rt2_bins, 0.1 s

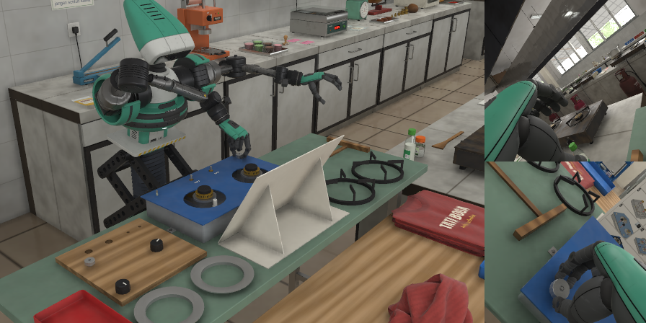R 459 35 91, 0 1 -100, 97 26 0, 18, tips 14 30 124, 25 63 125, 5 61 125, -10 43 56, -22 42 51. L 545 513 226, 63 31 -71, -63 -33 -71, 73, tips 15 -3 125, 21 -91 126, 4 -91 125, -12 -91 122, -27 -91 108. Base. Camera 1689 -1381 872, -60 70 -40, 76 65 0

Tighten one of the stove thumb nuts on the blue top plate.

0 128 128 128 128 128 124 251 128 128 128 128 128 128 128 129 128 128 128 128 128 128 128 128 128 128 128 128 128 60 128 128 128 128 128 128 128 128 128 128 128 128 128 128 128 128 128 128
